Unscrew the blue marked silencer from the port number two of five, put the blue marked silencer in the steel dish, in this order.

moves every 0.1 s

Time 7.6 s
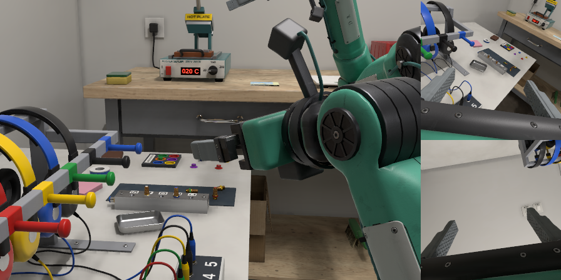C514 R510496495409540487512494401110e598544549 L508538385456525586587487548110e564601296

R501499499500500500493 L501499499
R499503498500502498500
R494508496499504495485
R489516494498507491500
R485524493498510488478
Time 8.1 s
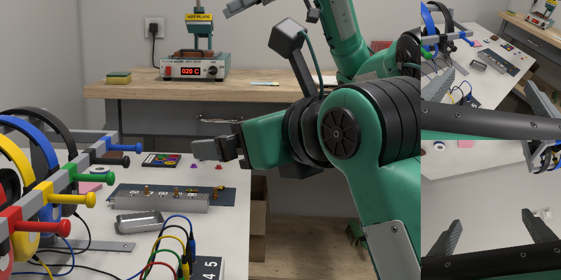C514 R506502493413549493503491400088e597539551 L508538385456525586587487548110e564601296

R482531492497512487500
R482534492496512487493
R483536492496512487500
R483538492496513487493
R483540491495513488500
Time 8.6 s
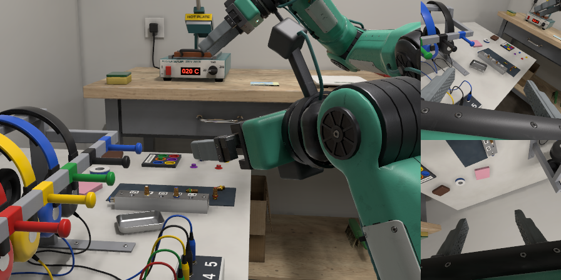C514 R495522489428569508477487404074e590520553 L508538385456525586587487548110e564601296

R483542491495513488492
R485542492495513488500
R486542492494513489493e474470494
R486542492494513489500e470475492
R487542492493513489493e468476489
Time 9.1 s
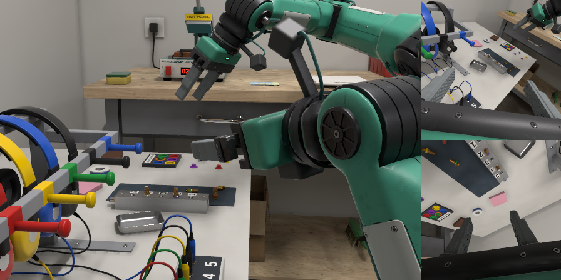C514 R487546485448584515450485414052e576503549 L508538385456525586587487548110e564601296

R488541492493513489500e468480488
R490538493493512490493e470483487
R491536493493512490500e471486487
R492534494493513490492e471484485
R494533494493513489500e472484484
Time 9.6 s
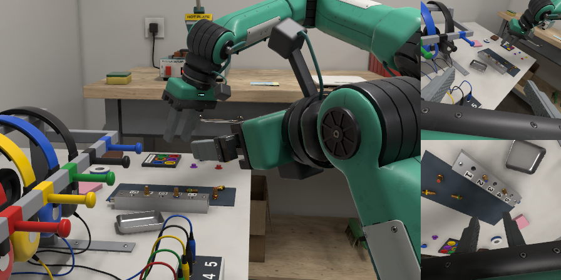C514 R481568481471595514428488432037e559493542 L508538385456525586587487548110e564601296

R495529494493512489493e474484483
R497526495492512490500e477488484
R498524496492512490500e479488484
R500519497493511490500e481492486
R500514497494510491500e485495489
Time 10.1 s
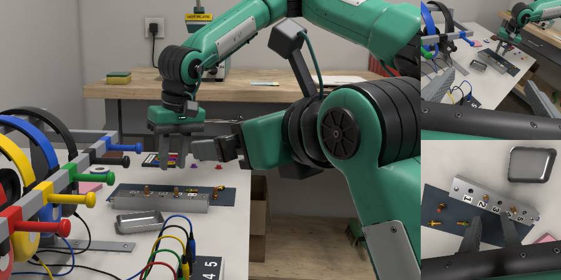C514 R480581479493600505413496451030e547486533 L508538385456525586587487548110e564601297

R501509498495507493500e489497492
R502505499496505495500e492496493
R502502499498503497500e495496495
hold
R501499499
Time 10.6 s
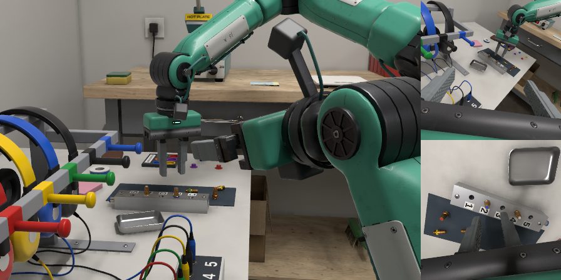C514 R480584479500600500410500457030e544485531 L508538385456525586587487548110e564602297

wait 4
R502498499
hold
hold
R502500499500501500496
R504508496
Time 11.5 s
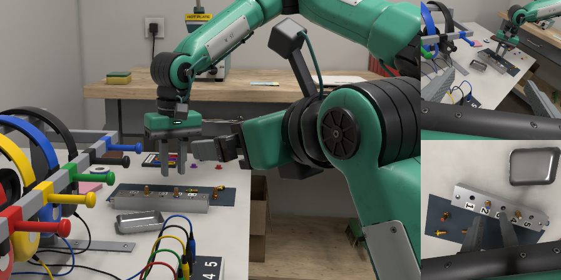C514 R480585478500600500409500458026e544485531 L508538385456525586587487548110e564602297

R506517493499502500500
R506522493e488500492
R504521496e486495488
R502515498
R501510499
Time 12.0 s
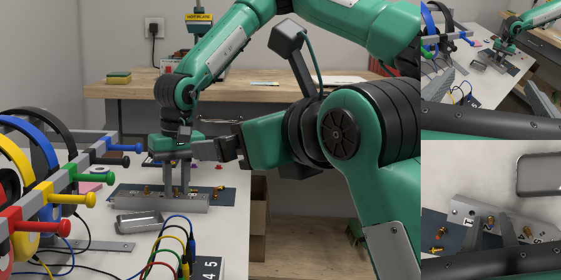C514 R482595476500600499409500459026e539485527 L508538385456525586587486548110e564601296

R500505500
hold
R501499499
R501500499500500501474
hold
hold
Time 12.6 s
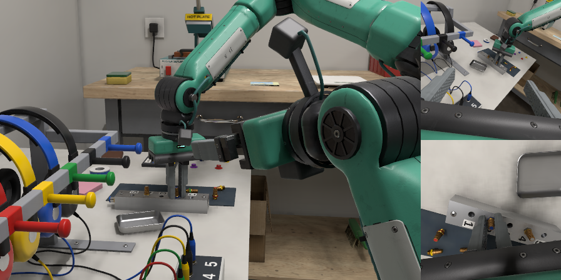C514 R482596476500600499409499459012e539485527 L509538385456525586587487548110e564601296

hold
hold
hold
R501500499501479500500
R501500499501457500500
R500499499501450500500e497497496
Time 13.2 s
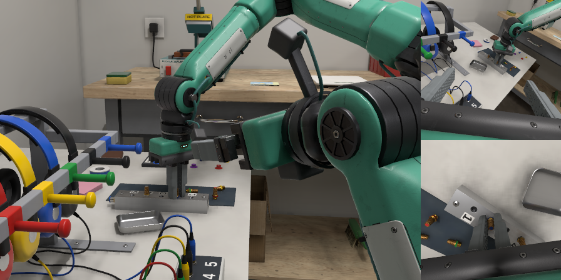C514 R482596476500600500432500427011e539486527 L508538385456525586587487548110e564601296

R500499499501449500500
R500499499501449500500
R500499499501449500500
R500499498501449500500e497501498
R500499498501449500500e497495496
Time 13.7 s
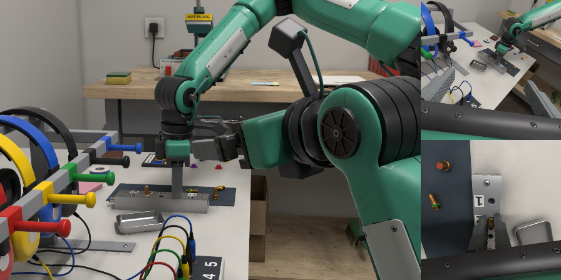C514 R483596477500600500520500402011e539485527 L508538385456525586587487548110e564601297

R500499498500449500500
R500499497500449500500
R500499497500449500500
R500499497500449500500e497497496
R500499497500449500500
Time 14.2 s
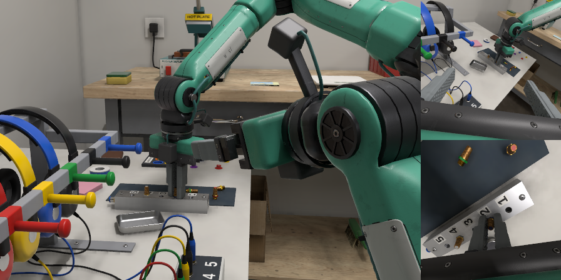C514 R482596477500600500592500460011e539485526 L508538385456525586587487548110e564601296

R500499496501448500500
R501499496500449500500
R501499496500449500500e498501499
R501499496500449500500e497498497
R502499496500449499500e498500499
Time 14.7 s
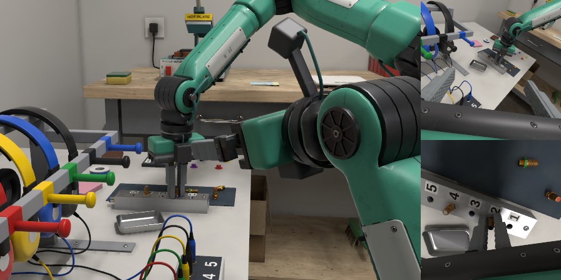C514 R482596477499600500585500552011e539484526 L508538385456525586587487548110e564601296

R502499496500449499500e500505502
R502499496500449499500
R502499497500449499500e497498497
R502499497501451500500
R503499497501464500500
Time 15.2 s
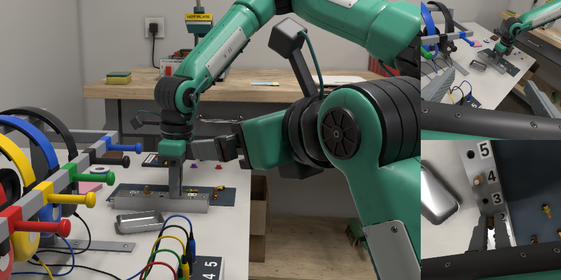C514 R482596477499600500511500599011e539485526 L508538385456525586587487548110e564601296

R503499497500479499510
R503499497500490499509
R502499498
hold
R500499500500504500500
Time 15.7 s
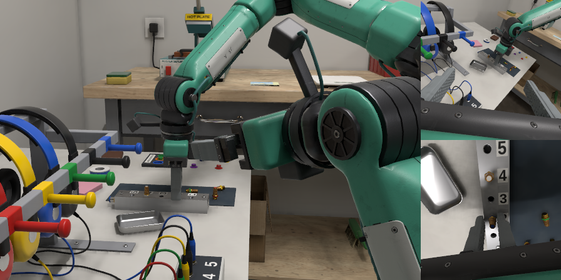C514 R482596476500600500499500600020e539485527 L508538385456525586587487548110e564601296

R501499500499523500500
R501499500499544500500
R501499499499554500500
R501499499499555501500
R501499499499554501500
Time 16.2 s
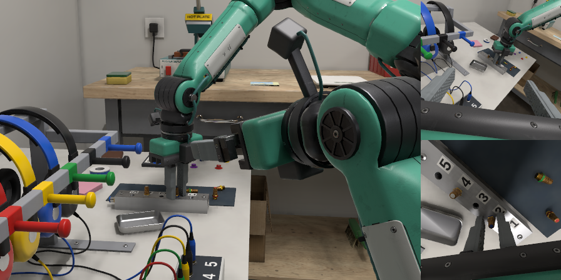C514 R482596476500600500575501566020e538482524 L508538385456525586587487548110e564601297

R501499500499555500500
R501499499499555500500
R501499499499555501500
R501499499499555501500
R501499499499555500500
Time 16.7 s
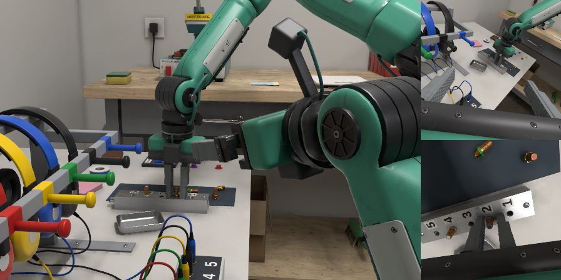C514 R482596476500600499595500468020e535476519 L508538385456525586587487548110e564601296

R500499499499555500500e495495492
R500499500499555501500e498499497
R501499500499555501500e499502500
R501499499499555500500e498502499
R501499499499555500500e498502500
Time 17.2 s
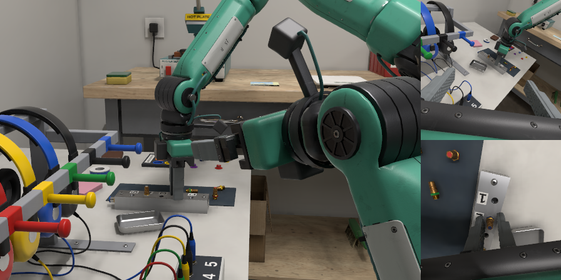C514 R482596476500600499520499402020e535474517 L508538385456525586587487548110e564601296

R501499499499555500500e498501499
R501499500499555500500e499502500
R501499500500555500500e498501499
R501499499499555500500e499501500
R501499499499552501500e499502500
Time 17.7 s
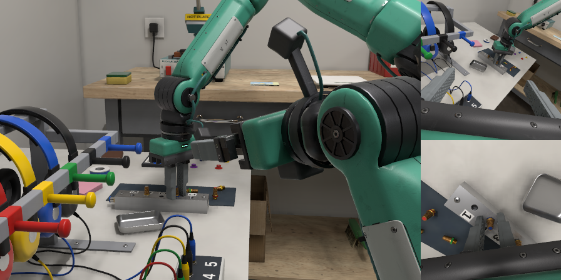C514 R482596476500600499426499433020e535474517 L508538385456525586587487548110e564601296

R501499500500532501500
R501499499500511500500
hold
R501499499500500500480
hold
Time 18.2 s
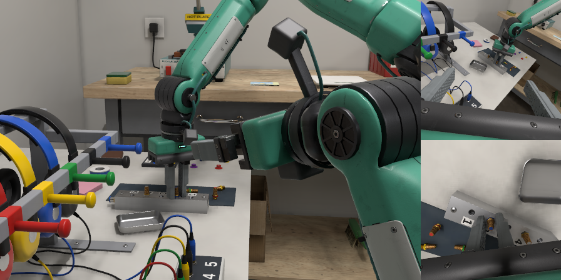C514 R482596476500600500414500449012e535474517 L508538385456525586587487548110e564601296

hold
R500499500
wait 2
R500499500501477500500
R500499500501455500500
R500499499501447500500
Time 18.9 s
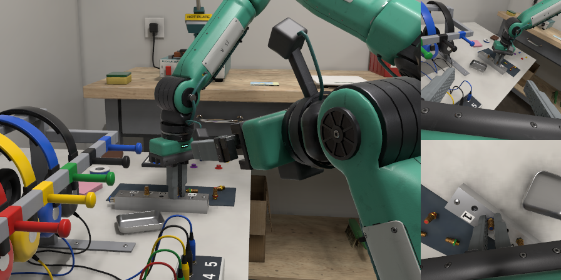C514 R483596476500600500436500423011e535476519 L508538385456525586587487548110e564601296

R500499499501446500500e504514512
R500499499501445500500
R500499499500445500500
R500499498500446500500
R500499498501445501500
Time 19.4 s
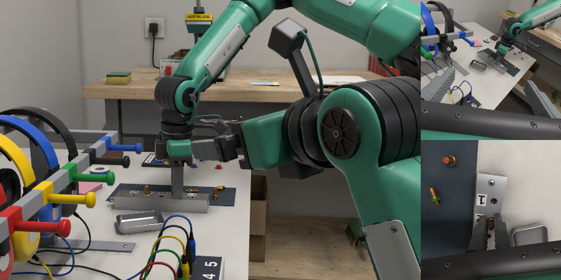C514 R483596477500600500532500405011e538482524 L508538385456525586587487548110e564601296

R500499498501446500500
R500499497500446500500e502510506
R500499497500446500500
R501499497500445500500
R501499497500445500500e497499497
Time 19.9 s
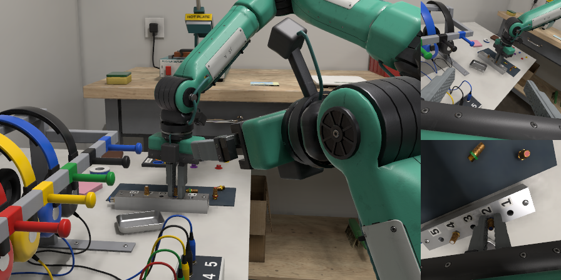C514 R482596477500600500597500477011e539485527 L508538385456525586587487548110e564601296

R501499497500445500500
R501499496501445500500
R502499496501446499500
R502499496500446499500e497499497
R502499497500445499500e497498497
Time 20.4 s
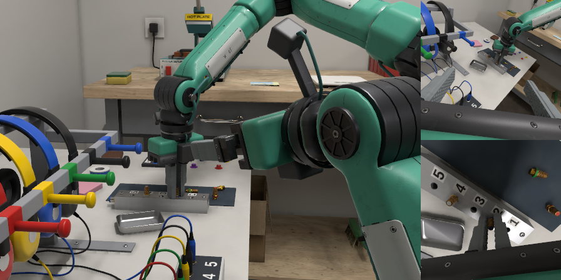C514 R482596477499600500571500571011e539485527 L508538385456525586587487548110e564601296

R503499497501445499500
R503499497501449499500
R503499497500462499500
R503499498500478499510
R503499498500490499509
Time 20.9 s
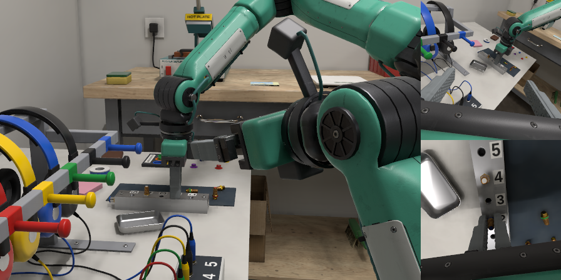C514 R482596477499600500501500600017e539486527 L508538385456525586587487548110e564601296

hold
hold
R501499499500504500500
R501499499500523501500
R501499499499544501500
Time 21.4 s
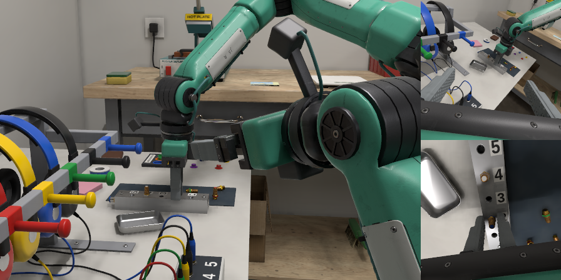C514 R482596476500600500513500599020e539485527 L508538385456525586587487548110e564601297

R501499499499553500500e497496496
R501498500499555500500
R501499500499555501500
R501499499499555501500
R501498499499555500500
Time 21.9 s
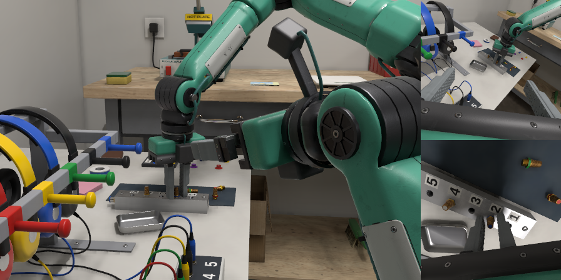C514 R482596476500600500591500540020e538481524 L508538385456525586587487548110e564601297

R500498499499556500500
R500499499499556501500
R501499499499555501500
R501499500499555500500
R501498500499555500500e495491489
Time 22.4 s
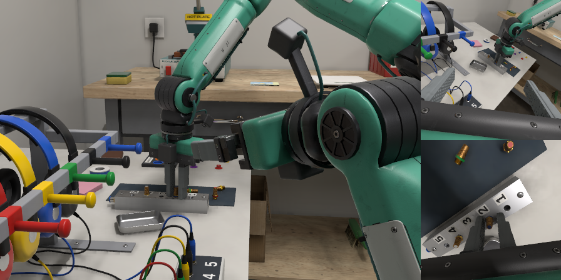C514 R482596476500600500580500441020e535475518 L508538385456525586587487548110e564601296

R501498499499555501500e497497495
R501499499499555501500e498500498
R501499500499555500500e498502500
R501499500499555500500e498501499
R501499499499556500500e499502500
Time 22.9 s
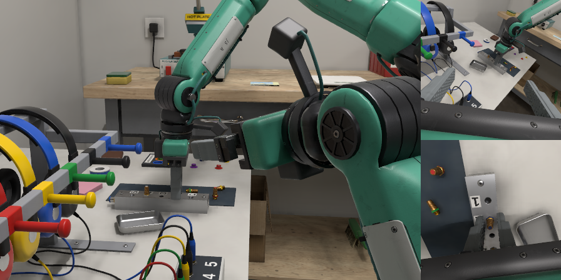C514 R482596476500600499489499401020e535474517 L508538385456525586587487548110e564601296

R501499499499555500500e498501498
R501499500499555500500e499502500
R500498499500551501500e499502501
R501499499500532500500
hold
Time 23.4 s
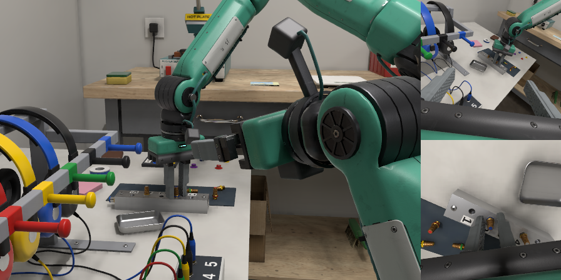C514 R482596476500600500415500447020e535474518 L508538385456525586587487548110e564601296

R501499500500502500500
R501499500500500501480
hold
hold
hold
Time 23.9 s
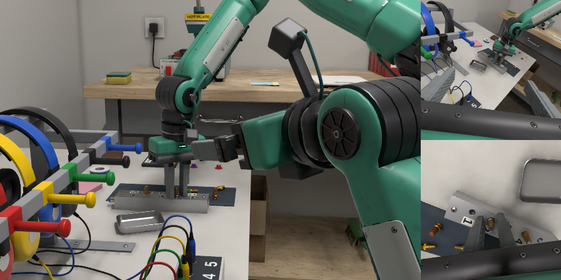C514 R482596476499600499414499448020e535474518 L508538385456525586587487548110e564601296

hold
hold
hold
hold
R501498499501477500500
R501498499501455499500
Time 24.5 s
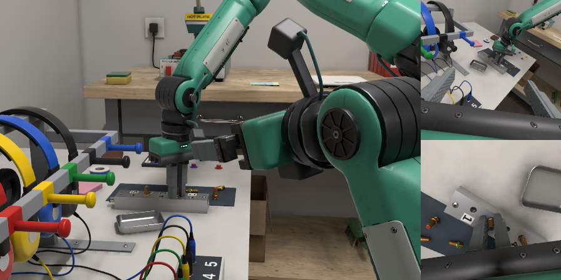C514 R482596476500600500429500430011e535475518 L508538385456525586587486548110e564601296

R501498499501447499500
R500499499501446500500
R500499499501446500500e503513510
R500499498501446500500
R500499498500447500500
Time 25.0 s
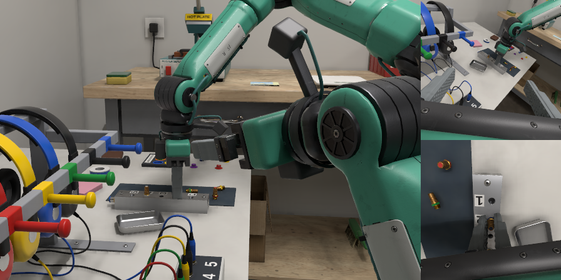C514 R483596477500600500523500403011e537481524 L508538385456525586587487548110e564601296

R500499498500446500500
R500499498501446501500
R501499497501446501500e502510506
R501499497500446500500
R501499497500446499500
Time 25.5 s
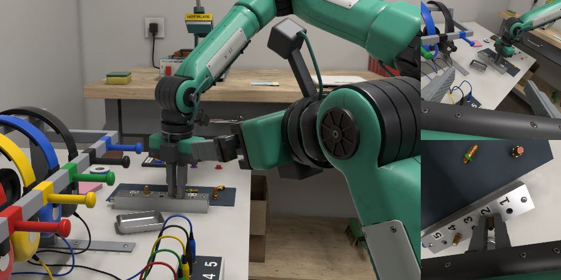C514 R482596477500600500595500468011e539485527 L508538385456525586587487548110e564601296

R501499497501447500500e496497495
R501499497501446500500
R502499496501446499500
R502499496500446499500
R502499496500446499500e497498497
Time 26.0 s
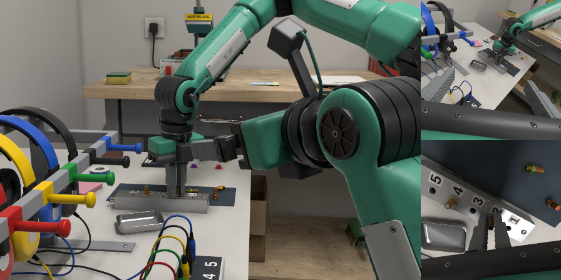C514 R482596477499600500577501564011e539486527 L508538385456525586587487548110e564601296

R502499497500447499500e497496496
R503499497501446499500
R503499497501449499500
R503499497500463499500
R503499497500479499510
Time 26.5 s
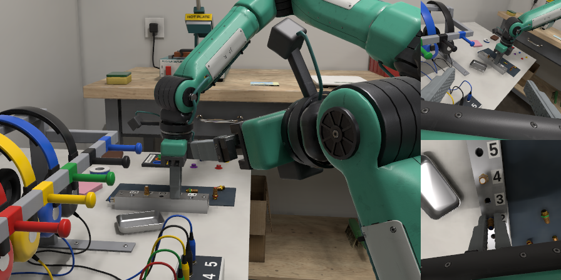C514 R482596477499600500503500600011e539486527 L508538385456525586587487548110e564601296

R503499498500491499509
hold
R501499499500500500500
R501499499500504500500
R501499499500523500500
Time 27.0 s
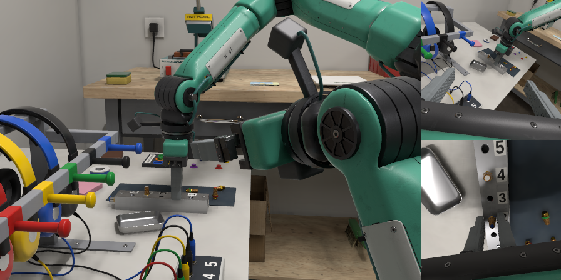C514 R482596476500600500505500600020e539486527 L508538385456525586587487548110e564601297

R501498500499544500500e498496497
R501498500499553501500
R501499499499555501500
R500499499499556500500e496494494
R500498499499555500500
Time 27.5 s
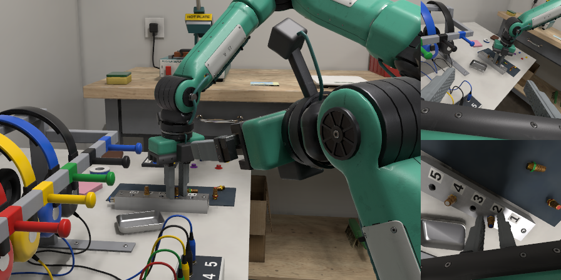C514 R482596476500600499587500549020e538482525 L508538385456525586587487548110e564601297

R501498500499555500500
R501498500499555501500
R501498499499555501500
R501499499499555500500
R500499499499555500500
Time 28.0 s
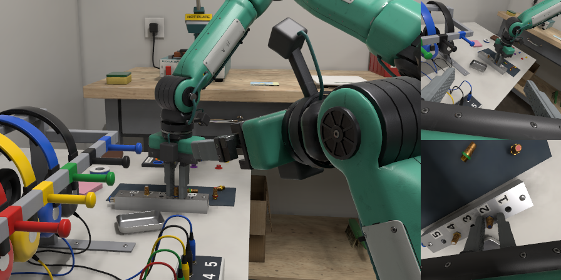C514 R482596476500600499586500449020e536477520 L508538385456525586587487548110e564601297

R500498499499555500500e494491489
R501498499499555500500e497496495
R502499500499555501500e498500498
R501500500499555501500e499502500
R501499500499555500500e498501499
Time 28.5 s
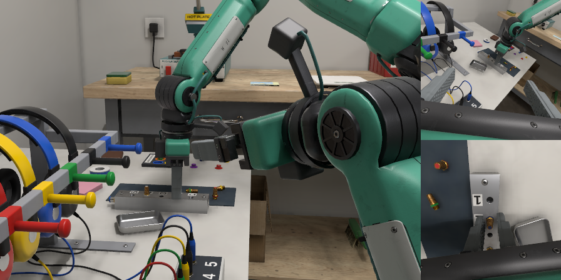C514 R482596476499600499499499400020e535474518 L508538385456525586587487548110e564601296

R501499499499555500500e497498496
R501498499500555500500e497500497
R501499499499555500500e498501498
R501499500499551500500e499503501
R501499500500532500500
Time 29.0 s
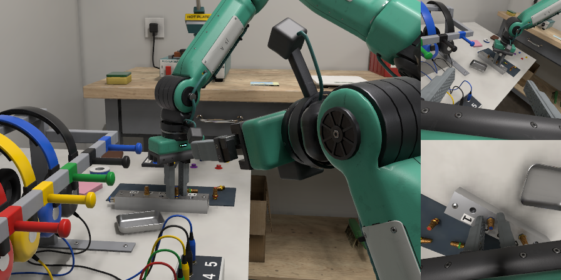C514 R482596476500600500417500445020e535474517 L508538385456525586587487548110e564601297

R501499500500511500500
hold
R501498499500500500480
hold
hold
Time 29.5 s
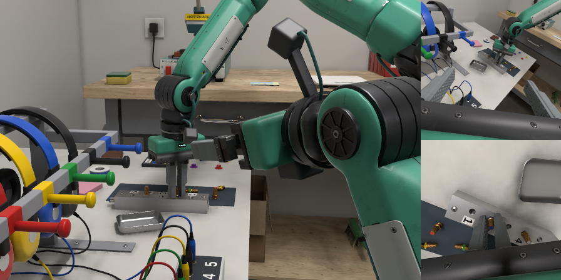C514 R482596476500600500414500448011e535474517 L508538385456525586587487548110e564601296

hold
hold
hold
R501499499501477500500
R501499499501455500500e503514512
R501499499501447500500
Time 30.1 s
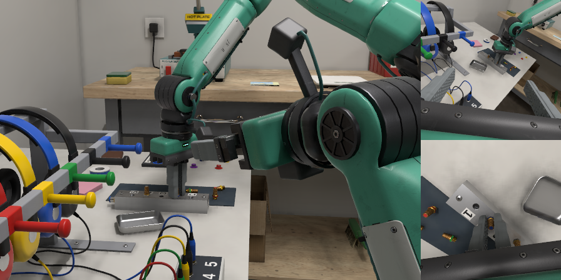C514 R482596476500600500444500417011e536476519 L508538385456525586587487548110e564601296

R501499499500446500500
R500499499501446500500
R500499498501446500500
R500499498501446500500e502511507
R500499498500446500500
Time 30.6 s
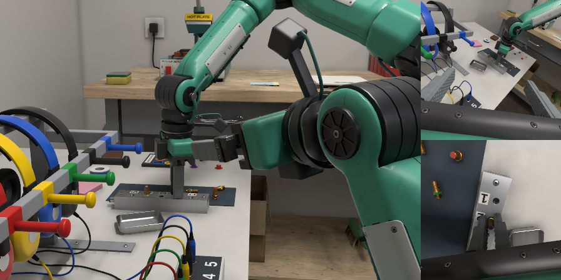C514 R482596477500600500542500409011e538481524 L508538385456525586587487548110e564601296

R501499498500446500500
R501499497501446500500e501509505
R501499497501446500500
R501499497500446499500
R501499497500447499500e497498497
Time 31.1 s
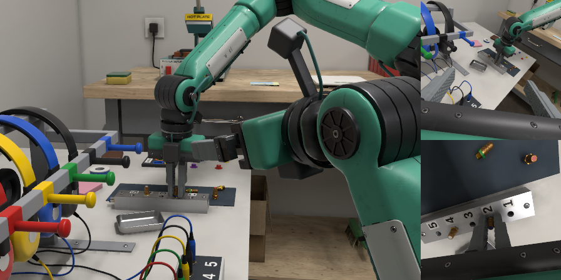C514 R482596477500600500599500488011e539485527 L508538385456525586587487548110e564601296

R501499497500447500500
R502499497501446500500
R502499497501445499500
R502499497500446499500e497498497
R502499497500447499500
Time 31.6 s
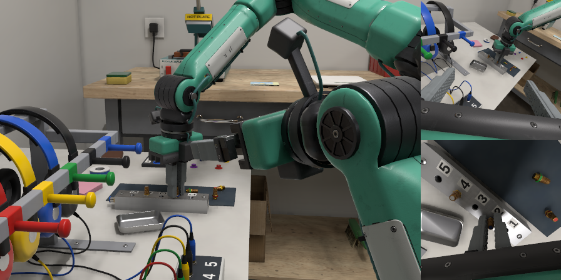C514 R482595477499600500562501578011e539485527 L508538385456525586587487548110e564601296

R503499497501446499500
R503499497501449499500
R503499497500463499500
R503499497500479499510
R503499498500491499509
